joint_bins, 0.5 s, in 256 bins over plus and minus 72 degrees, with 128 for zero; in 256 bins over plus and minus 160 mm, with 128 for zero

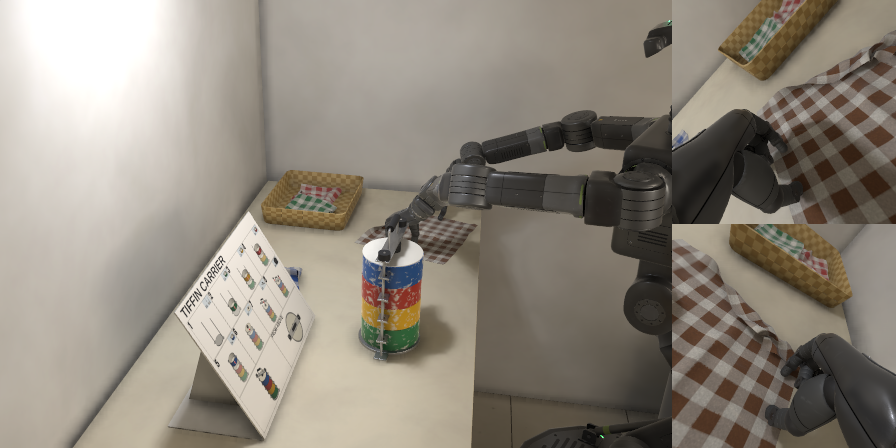R joints 79 24 -99 53 73 -37 32, 676 -170 15, -1 6 -100, 99 17 0, 25, tips 15 19 125, 15 74 126, 6 43 75, -10 41 66, -21 39 60. L joints 87 11 -117 62 58 -45 80, 642 55 15, 1 -5 -100, -100 -7 -1, 25, tips 15 -19 124, 15 -74 125, 6 -44 74, -10 -40 66, -21 -39 60. Torso joints 300. Base. Camera -273 1585 954, 54 -72 -44, -80 -60 0

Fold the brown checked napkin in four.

128 128 128 128 128 128 128 44 128 132 128 128 124 128 128 128 128 128 128 128 128 128 128 128 128 128 128 128 128 128 49 128 125 128 128 132 128 128 128 128 128 128 128 128 128 128 128 128 128 128
